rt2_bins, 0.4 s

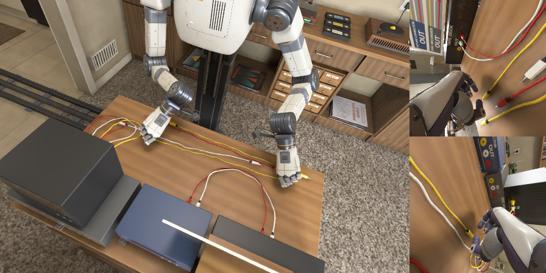R 432 -91 829, -3 -56 -83, 99 6 -8, 9, tips 17 30 106, 18 65 107, 6 43 74, -10 41 66, -22 39 59. L 384 470 832, -13 55 -83, -99 -9 10, 10, tips 17 -29 106, 18 -64 108, 7 -44 74, -10 -40 66, -21 -39 60. Camera 900 251 1572, -60 -15 -79, -36 93 10

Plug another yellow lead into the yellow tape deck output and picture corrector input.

0 127 127 110 129 130 126 231 128 128 128 128 128 128 128 128 128 128 128 128 128 128 128 129 128 109 128 130 125 229 128 128 128 128 128 128 128 128 128 128 128 128 128 128 128
